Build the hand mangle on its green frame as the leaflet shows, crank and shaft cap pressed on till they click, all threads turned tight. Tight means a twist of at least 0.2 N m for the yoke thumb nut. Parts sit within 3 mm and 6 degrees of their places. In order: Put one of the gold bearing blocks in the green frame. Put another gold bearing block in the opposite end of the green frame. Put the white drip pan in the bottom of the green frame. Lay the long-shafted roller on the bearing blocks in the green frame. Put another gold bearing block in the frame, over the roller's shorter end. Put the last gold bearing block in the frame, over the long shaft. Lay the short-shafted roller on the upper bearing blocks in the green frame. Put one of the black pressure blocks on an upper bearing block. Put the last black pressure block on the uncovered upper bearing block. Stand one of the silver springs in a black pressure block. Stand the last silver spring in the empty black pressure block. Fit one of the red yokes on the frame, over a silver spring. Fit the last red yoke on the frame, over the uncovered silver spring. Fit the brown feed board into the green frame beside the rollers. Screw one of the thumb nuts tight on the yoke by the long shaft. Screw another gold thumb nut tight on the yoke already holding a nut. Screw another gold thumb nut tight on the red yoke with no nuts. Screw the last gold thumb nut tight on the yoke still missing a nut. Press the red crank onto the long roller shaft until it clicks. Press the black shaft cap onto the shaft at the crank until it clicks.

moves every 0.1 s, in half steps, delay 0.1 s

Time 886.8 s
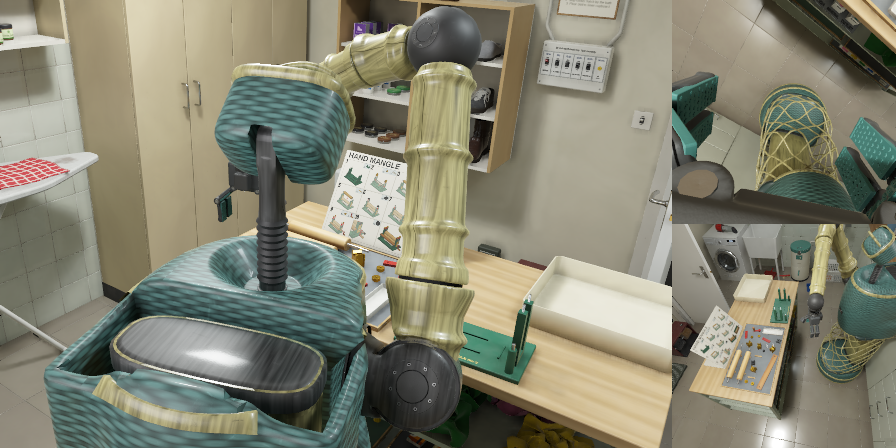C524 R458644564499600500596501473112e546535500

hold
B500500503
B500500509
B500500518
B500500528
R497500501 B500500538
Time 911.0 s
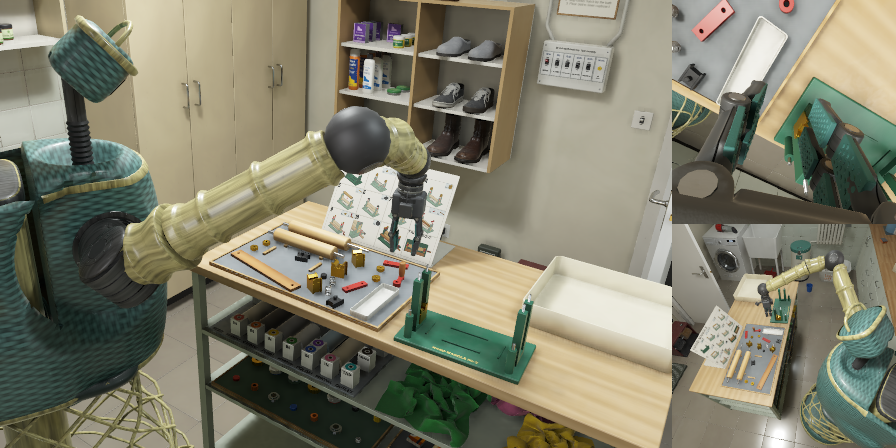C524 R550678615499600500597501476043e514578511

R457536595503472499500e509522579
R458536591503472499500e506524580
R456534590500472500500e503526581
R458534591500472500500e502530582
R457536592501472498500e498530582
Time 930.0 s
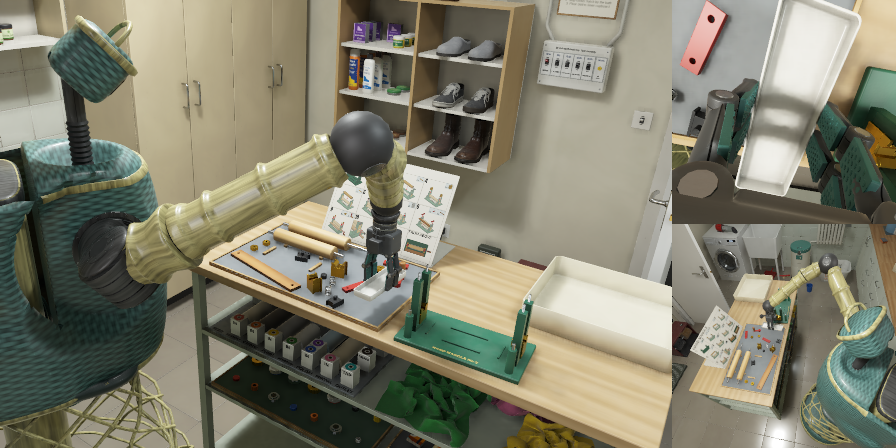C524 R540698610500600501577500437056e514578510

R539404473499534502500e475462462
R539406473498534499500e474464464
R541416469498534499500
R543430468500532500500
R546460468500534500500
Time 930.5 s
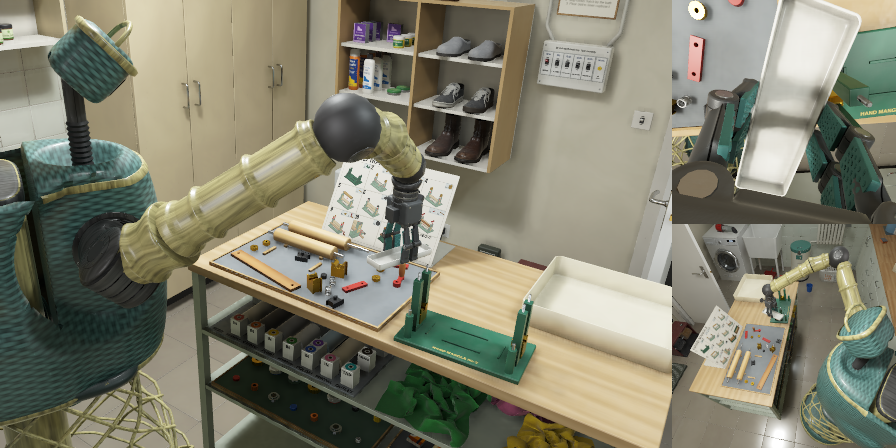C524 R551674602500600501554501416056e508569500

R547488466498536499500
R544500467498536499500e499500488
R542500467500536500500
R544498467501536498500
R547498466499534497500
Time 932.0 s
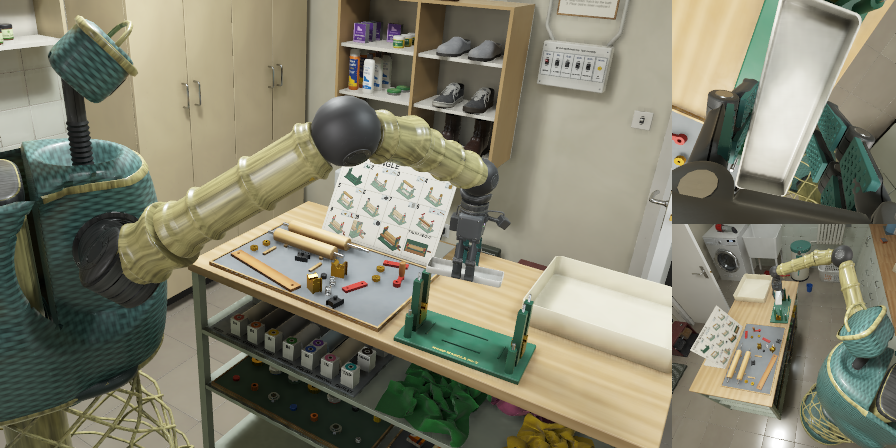C524 R587675575499600500459500409056e509571496

R518580487499514497500e525534508
R511596492498508499500
R505594496500506500500
R504584497
R501572498501502498500e520534508
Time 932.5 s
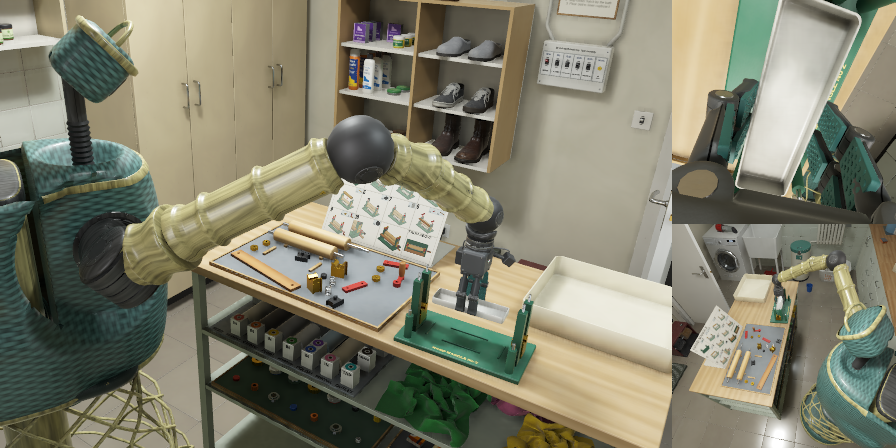C524 R591699572500600500451500413056e516581501

R498562499e519532507
R498548499e513524505
R497534501
R499520502
R499512502
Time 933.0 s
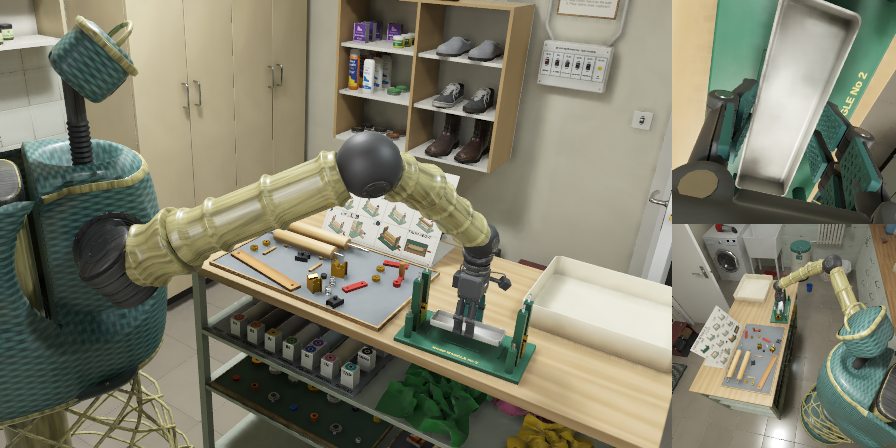C524 R591711572500600500451500413056e519587502

R497508501
R498504499
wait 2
R499498502
hold
R499500502
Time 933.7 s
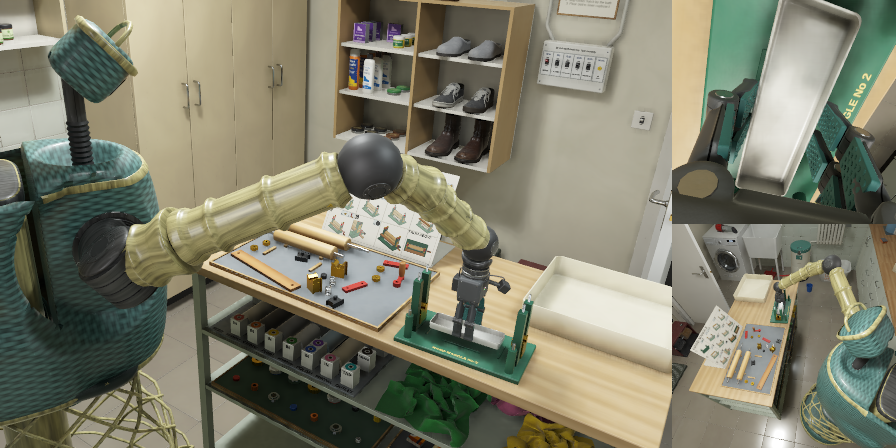C524 R591713572500600500451500413056e519587503

R499510502
R497520501
R497526501
R499522502
R499512502
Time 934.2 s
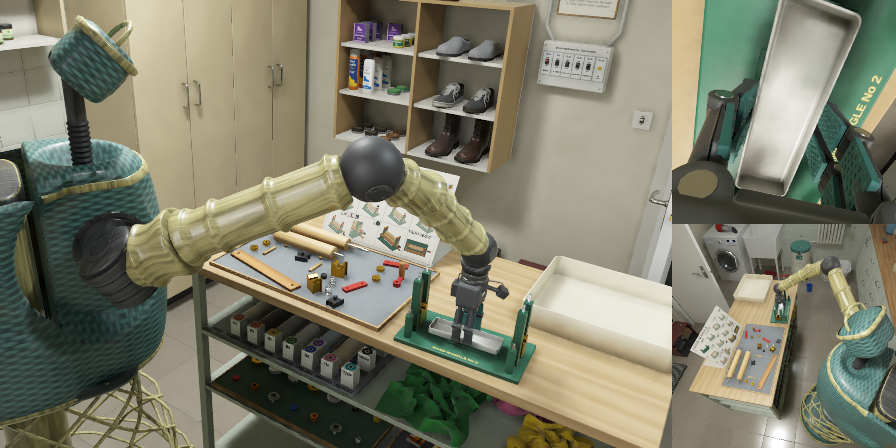C524 R591718572500600500451500413056e521590504

hold
R497500501500500500500
hold
R500500500500500500510
hold
hold
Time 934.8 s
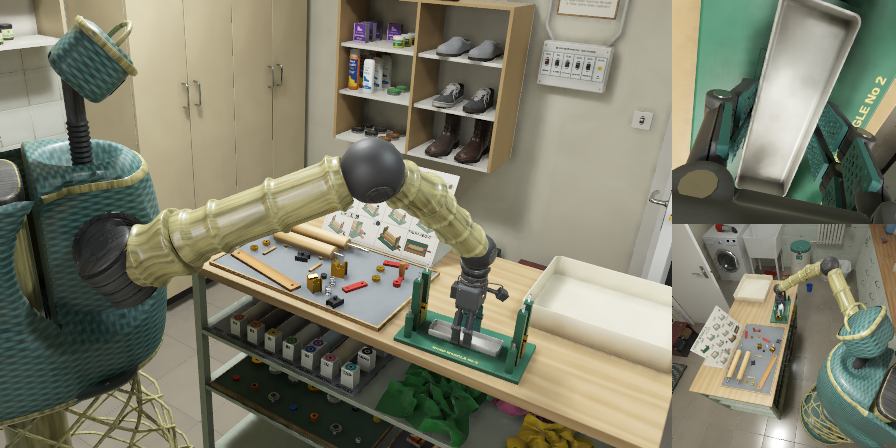C524 R591718572500600500451500413066e521590504

hold
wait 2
R495472504
R493444510500500500494e486472488
R482420522e480460492
R473410535e474452502
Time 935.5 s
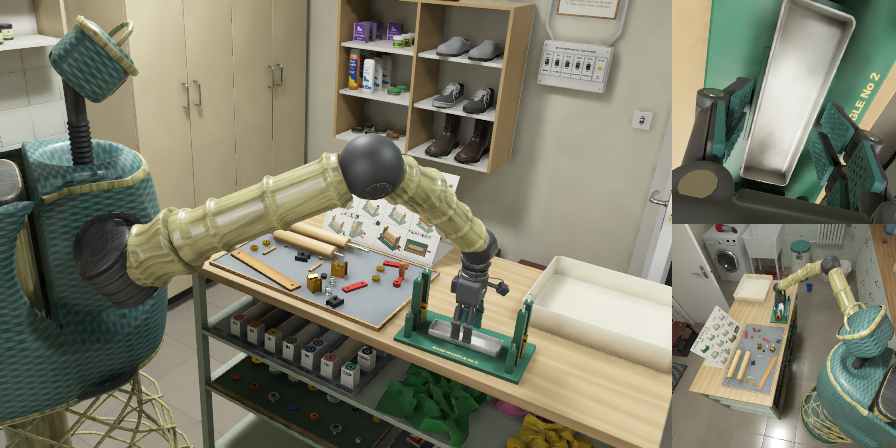C524 R590711574500600500451500413060e518585503

R467404546e469448511
R466406548499502502500e469450513
R468408544e471454512
R467410546e470454514
R463422555500500500500e471458521
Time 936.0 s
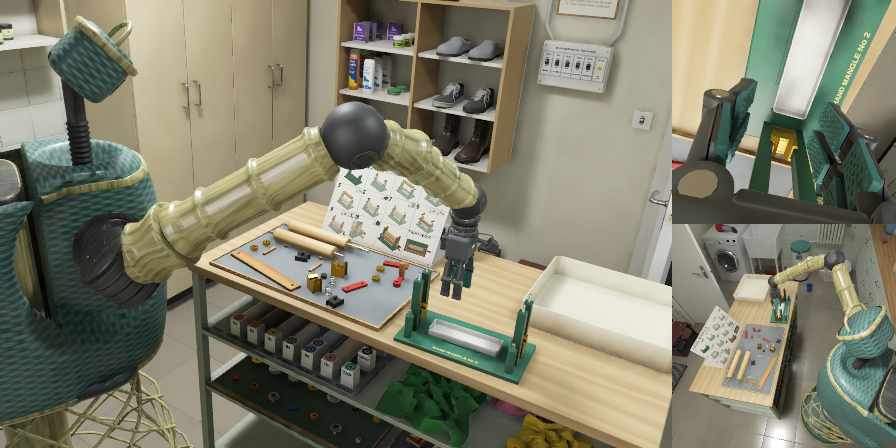C524 R581686585500600500450500413060e510571506

R455440565e475466530
R445466575e480474544
R441490584500502500500e483482554
R438500589e484486561
R436504589e486488562
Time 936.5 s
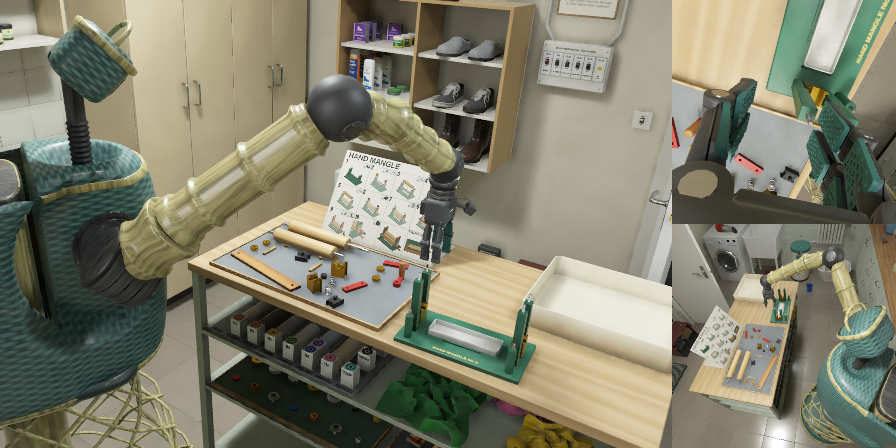C524 R568675605500600500449500414060e504564519

R437508587e485492564
R438514585e486498567
R437516587502502501500e486500567
R439516588e485502569
R439516588e484504570
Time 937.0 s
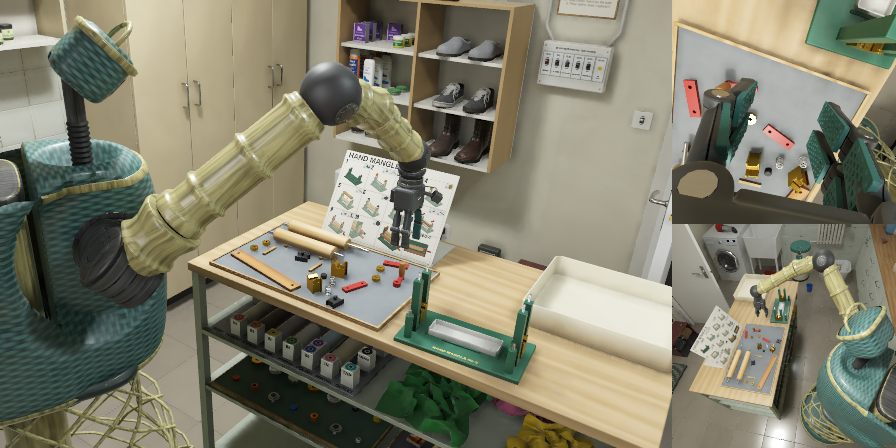C524 R551678628500600500448500414060e500563538

R436516589e481506571
R437516587e479508570
R438516585500502500500e479510570
R438516585e477512571
R437514587e475514570
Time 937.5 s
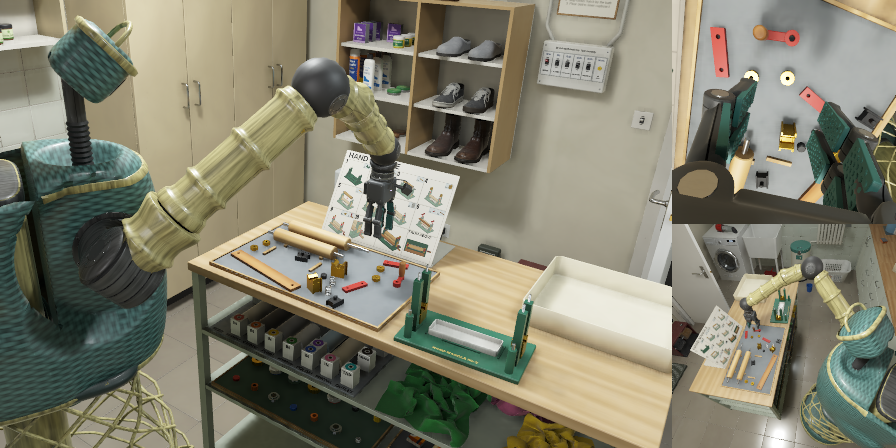C524 R534683652500600499448499415060e494565558

R437516587e473518569
R437516587e472518571
R437516587e470520570
R439516588501502498500e469524569
R438518585e467528568
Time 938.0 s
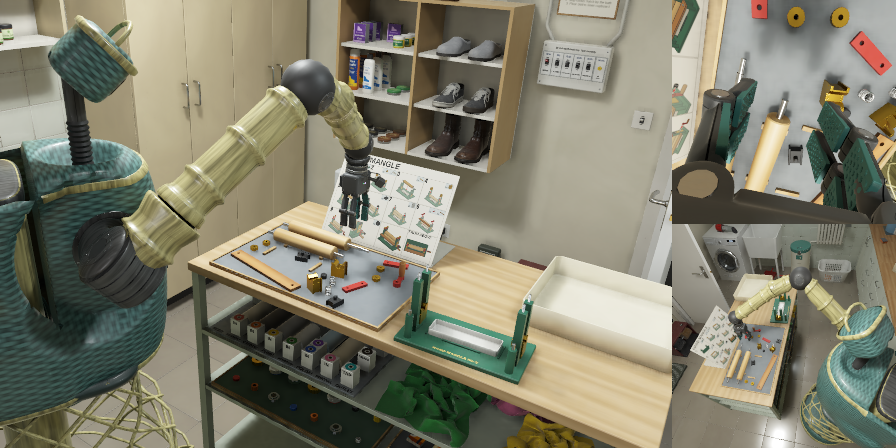C524 R517687676500600499447499415060e486571577

R437516587e465528567
R437514587502502501500e465532567
R438516585e463536567
R440516581e462538564
R445518575e467538555
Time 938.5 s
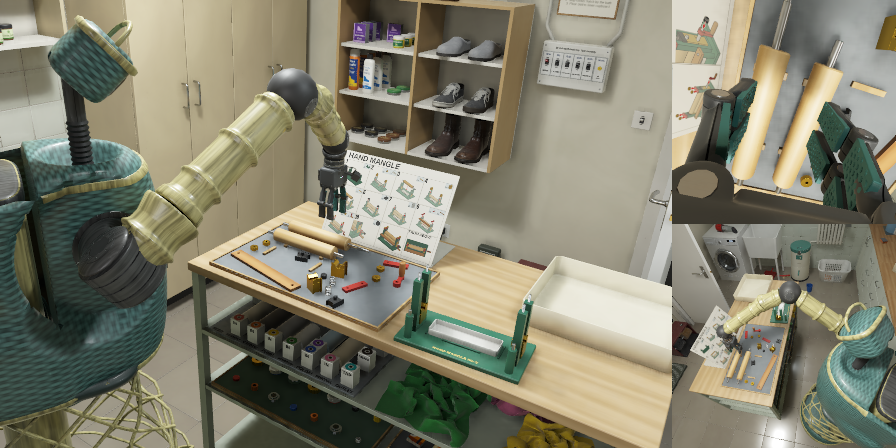C524 R501692699500600499446499416060e476581596

R462524552e490538537
R481530528e511538517
R494522511e514524503
R499508502e507508499
Re502498496
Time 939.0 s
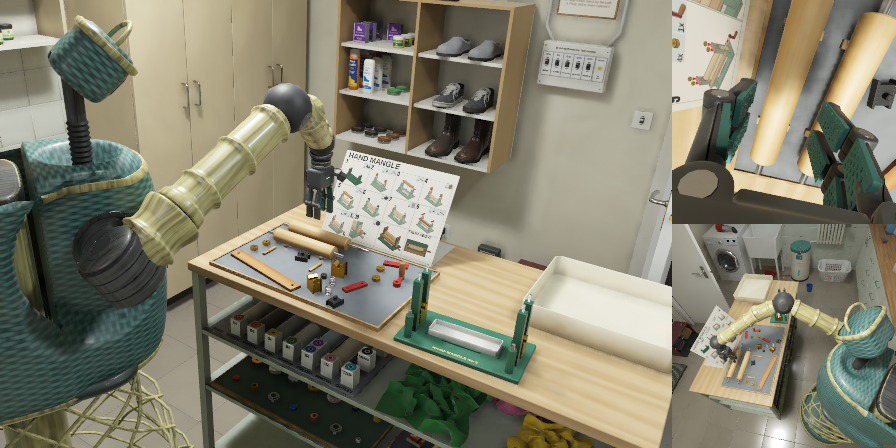C524 R494697709500600500446499416060e476588602

hold
R500504500
R500522500
R497540501
R498554499500502500500
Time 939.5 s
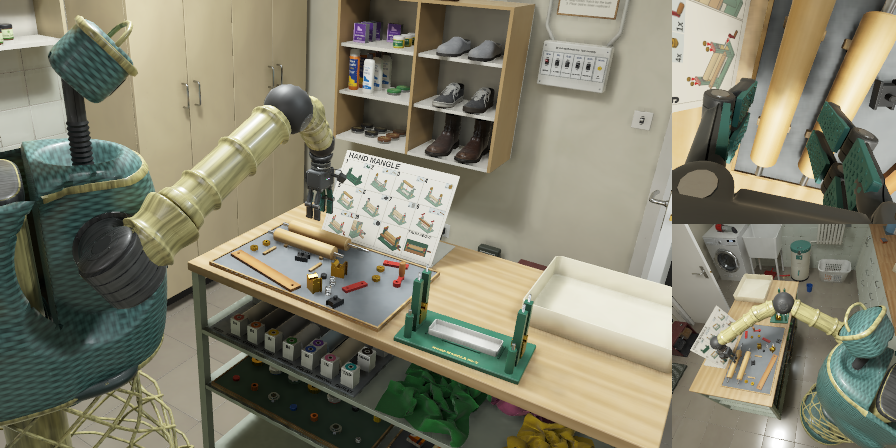C524 R493700709500600500446500416060e476590603

R498558499e509532514
R498554499e521536504
R500548500e527540500
R500542500e520534501
R500536500e509524505
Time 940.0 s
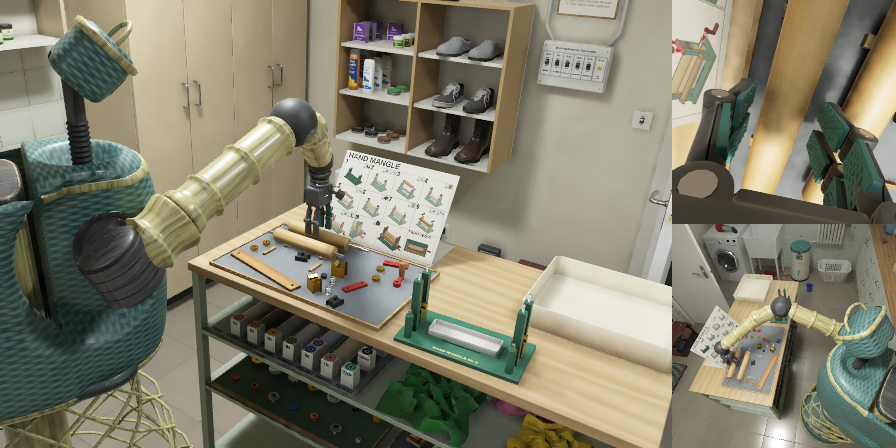C524 R493715709499600500445500416060e481600604

R498520499
R498506499
hold
R500498500500500500474
hold
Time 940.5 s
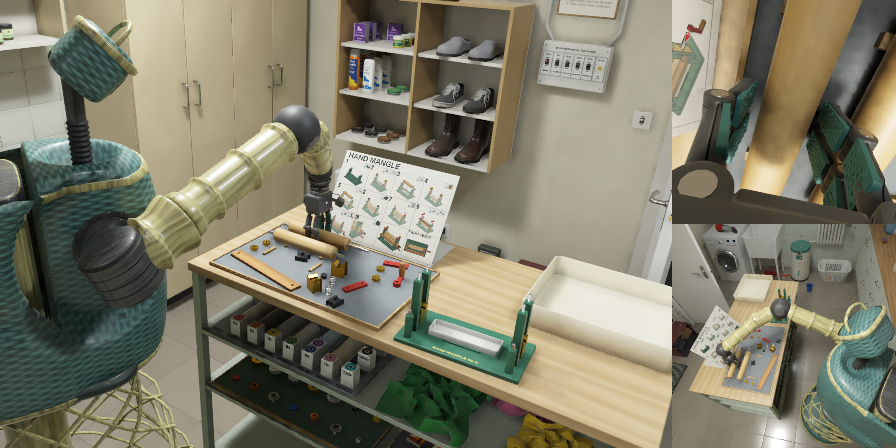C524 R493718709500600500445500416060e481601605

hold
hold
hold
hold
R500472500
R503444495
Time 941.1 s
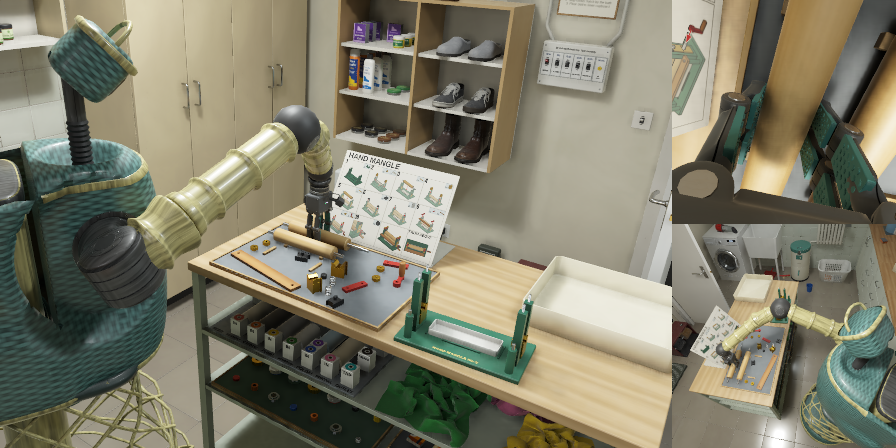C524 R493718709500600500445500416043e481600605

R518430473e509450464
R537434447500498500500e526446446
R557448426500498500500e538446432
R565460414e543452425
R565468410e542458423
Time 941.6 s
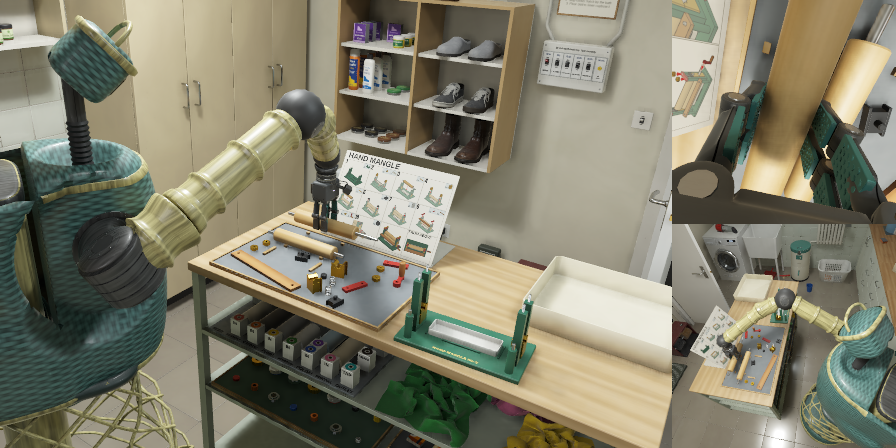C524 R502703697500600500446500416043e487586590

R563468409e540462424
R565468410e536464422
R565468410498498499500e533466423
R564468411e532470422
R565468410
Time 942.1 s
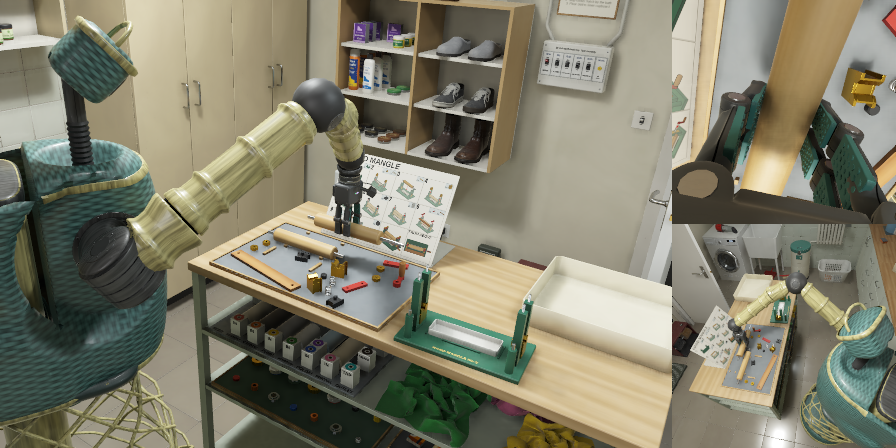C524 R519695673500600500447501415043e497576568

R565468410499498502500
R564468411e526482419
R563468413e524484418
R563468413e521484421
R564468411e518486422
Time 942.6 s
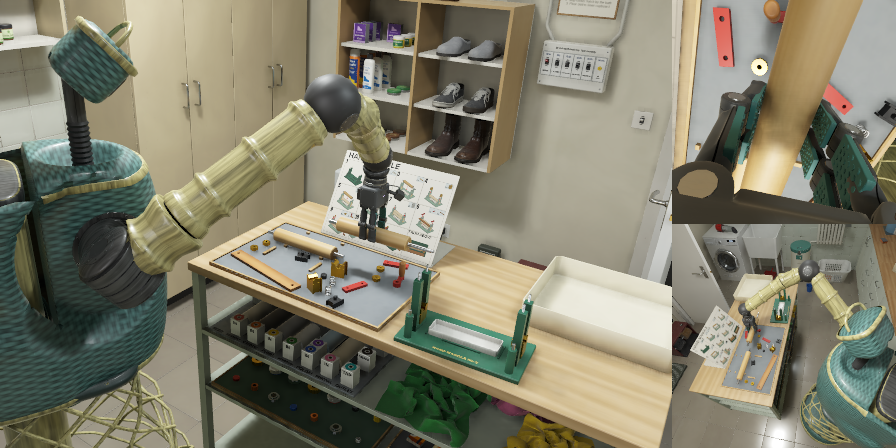C524 R537687648500600500448500415043e504571546

R564468411498498499500e516490421
R564468411e514492421
R564468411e511494422
R564470411e510496424
R562472411e510498429
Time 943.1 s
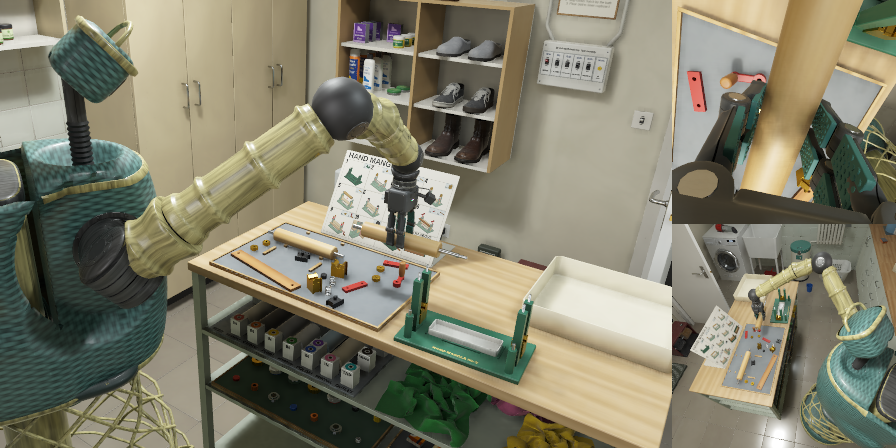C524 R554679624500600500449500414043e508569524

R564476411500498500500e509502430
R564480411e508506432
R565484410e509510435
R565488410e508514437
R564492407e508516441
